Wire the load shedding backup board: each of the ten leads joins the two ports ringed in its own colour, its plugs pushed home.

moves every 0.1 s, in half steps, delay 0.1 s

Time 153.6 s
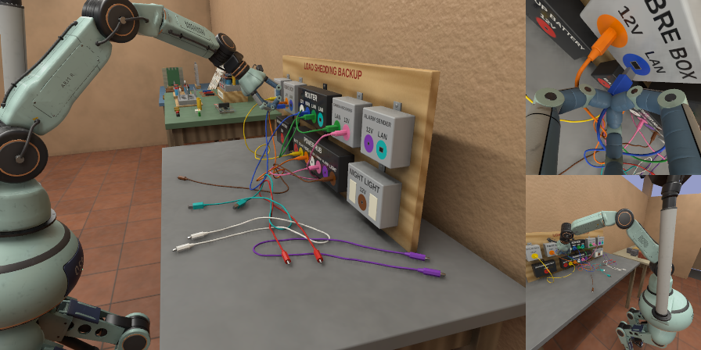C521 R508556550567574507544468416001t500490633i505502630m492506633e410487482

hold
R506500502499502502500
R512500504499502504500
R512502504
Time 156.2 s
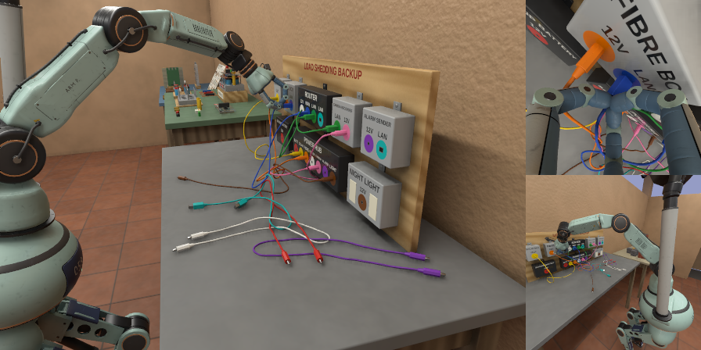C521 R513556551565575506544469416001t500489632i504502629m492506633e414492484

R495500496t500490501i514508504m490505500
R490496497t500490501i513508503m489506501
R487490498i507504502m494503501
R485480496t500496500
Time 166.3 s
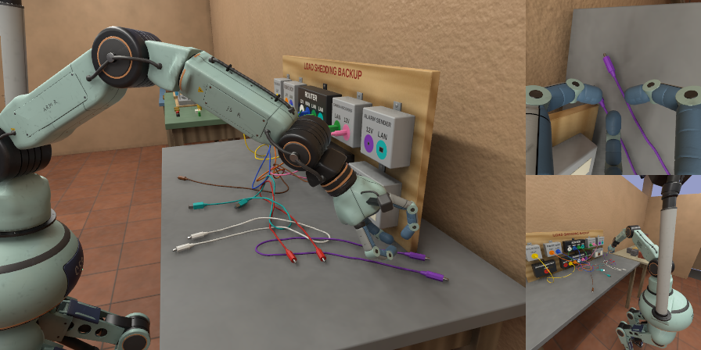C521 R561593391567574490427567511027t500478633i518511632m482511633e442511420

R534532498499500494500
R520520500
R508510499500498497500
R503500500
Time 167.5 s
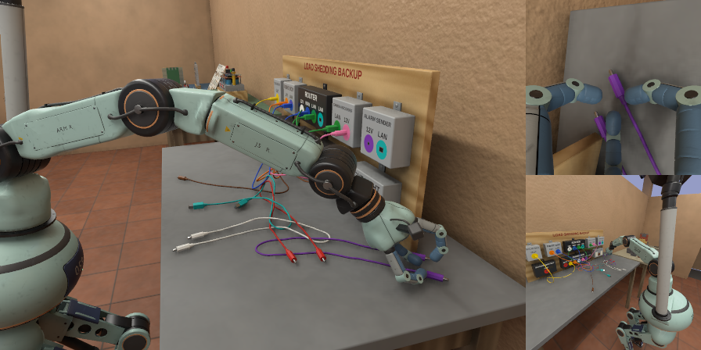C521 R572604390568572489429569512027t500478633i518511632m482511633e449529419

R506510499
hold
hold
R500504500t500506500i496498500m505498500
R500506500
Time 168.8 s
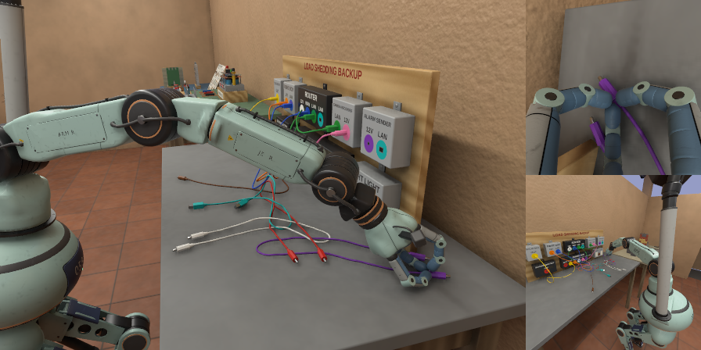C521 R573606389568572489429569511006t500490633i512505633m490505633e450534418

Rt500500499i497500499m503499498
R500504500t500502498i494498498m506497497
R500498500t500502497i494497497
R500486500t500502498
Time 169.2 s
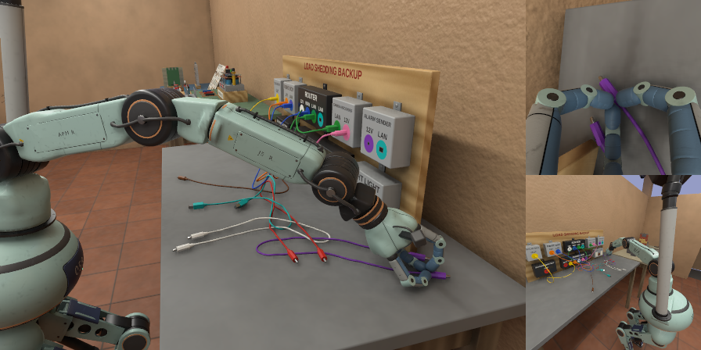C521 R573606389568572489429569511005t500492632i512505633m490504633e450534418

R500472500t500501499
R500466500
R500476500
hold
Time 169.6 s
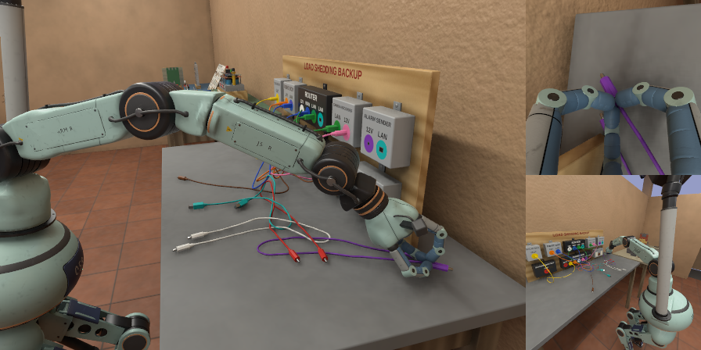C521 R573600390568572489429569511003t500493631i511505632m491503633e449531418

hold
hold
R497476498t500502499i493497496m508497495
R486456495501498498500t500504497i490496493m510496492
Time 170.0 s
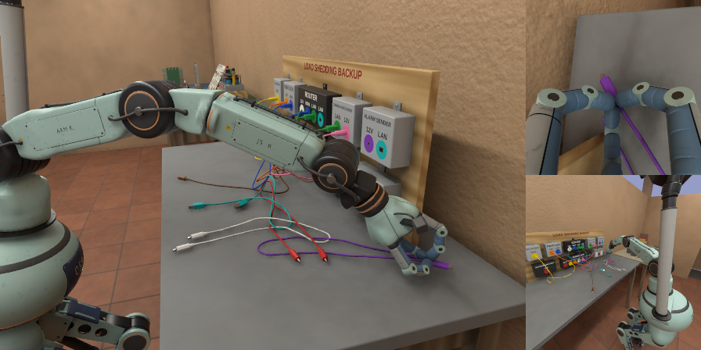C521 R572600389568572489429569511003t500493631i511505632m491503633e449530418

R464454491503494502500m511496492
R441464489505492506500i490496493
R424468491508490509500
R412468497508488509500
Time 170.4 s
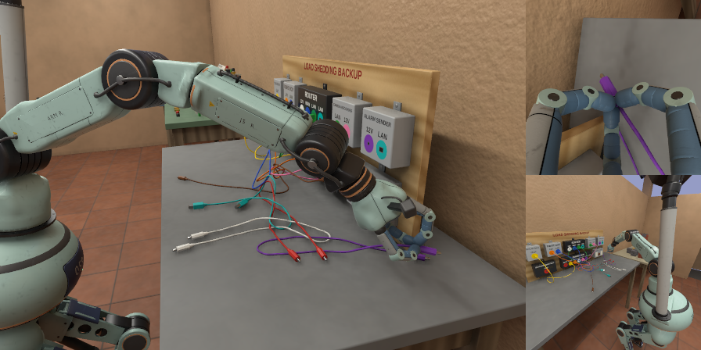C521 R563590388567574494427567510002t500494630i511505632m491503632e444517418

R410466508510486507500
R406462520509486504500
R406456532508488503500
R407452545507490500500
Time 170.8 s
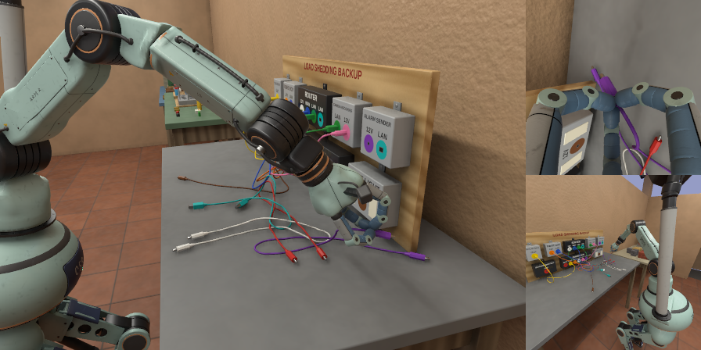C521 R541581392565576506424564507002t500494630i511505632m491503632e429492419

R407452558507490498500
R410454570507488498500
R417460581505488496500
R422466591505488496500
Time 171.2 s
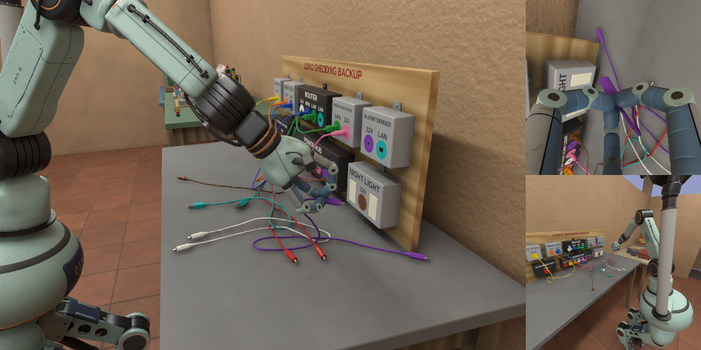C521 R524572404566574513425566505002t500494630i511505632m491503632e417480425

R433478600506486495500
R449492609508482493500
R470506617508482493500
R488516620508482493500
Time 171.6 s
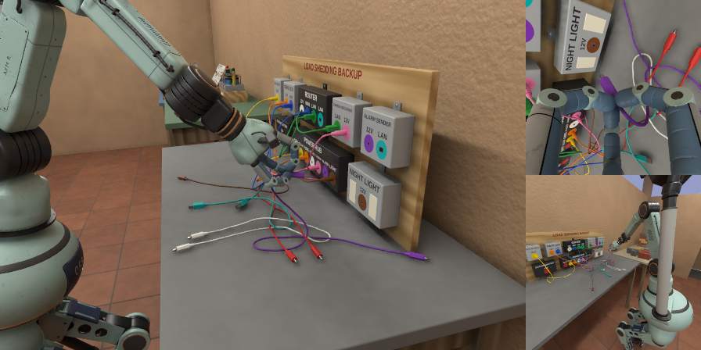C521 R511568427568569523429570500002t500494630i511505632m491503632e404470434

R504528618508482493500
R516538616508482493500
R522544614506484495500
R526546606506486495500
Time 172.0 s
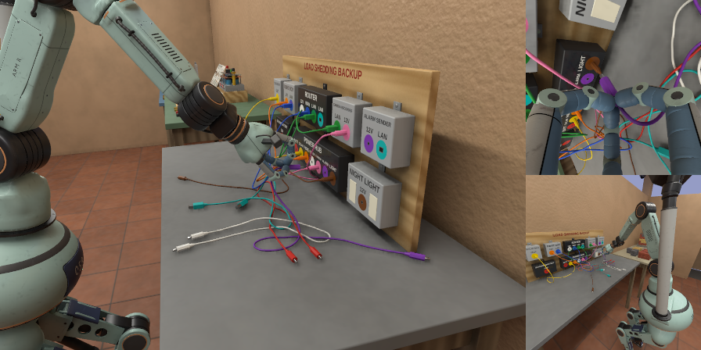C521 R513574453568565534433574494002t500494630i511505632m491503632e407472439

R526550602504488495500
R529550591502490497500
R534546575502492497500
R537538555504494495500
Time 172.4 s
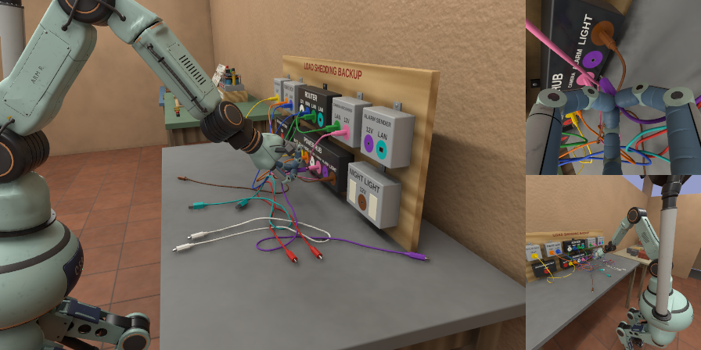C521 R519585474567562542435576491002t500494630i511504632m491503632e417479444

R539526534
R537516517501498496500
R522508507
hold
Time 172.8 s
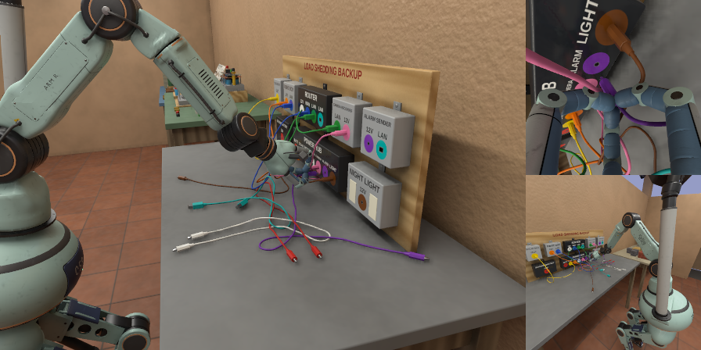C521 R527590481567560544438578490002t500494630i510504632m491503632e426488448

hold
hold
R503500500504512495500
R506500499504522491500
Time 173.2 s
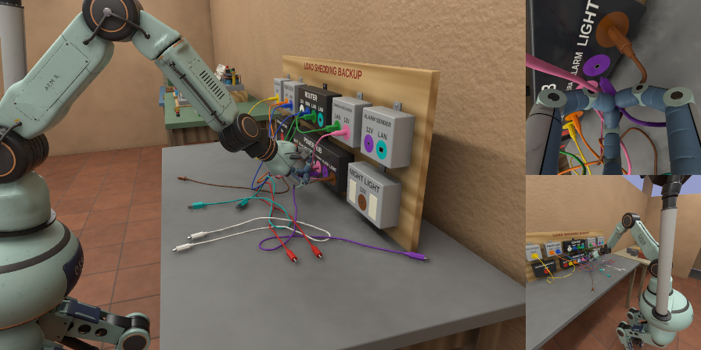C521 R527590481568559543438578491002t500494630i510504632m491503632e426488448

R503500500503516492500
hold
hold
hold
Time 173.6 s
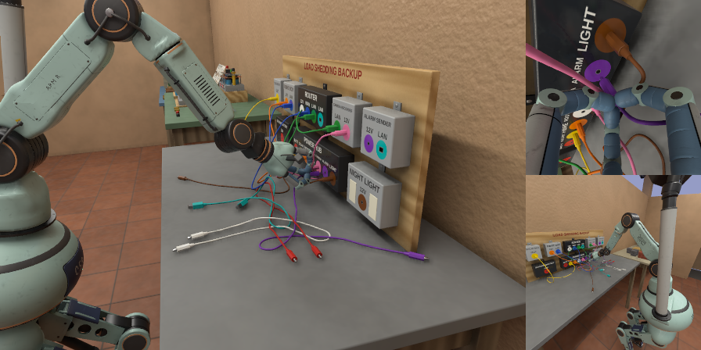C521 R527590481574555538441581498002t500494630i510504632m491503632e426488449

R506500502499498502500
R513500502498498503500
R515502504
R513502502
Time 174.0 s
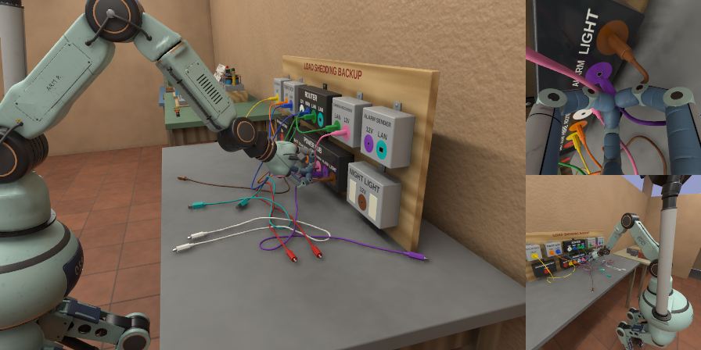C521 R529590481573556538440580497002t500494630i510505632m491503632e426488450

R510500503
R512498504
hold
R509500502
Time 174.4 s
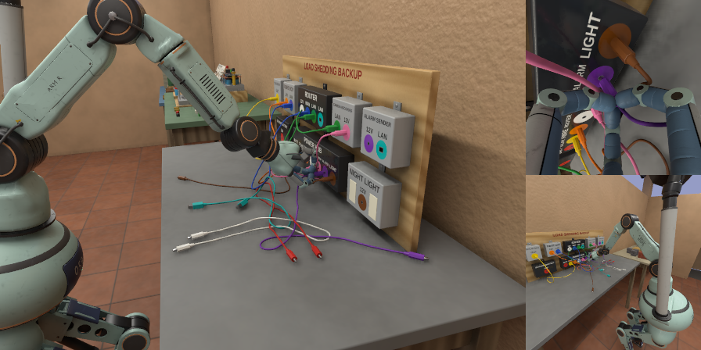C521 R530590481573557538440580497002t500494629i510506632m491504632e427489450

hold
hold
R512500504
R516500505
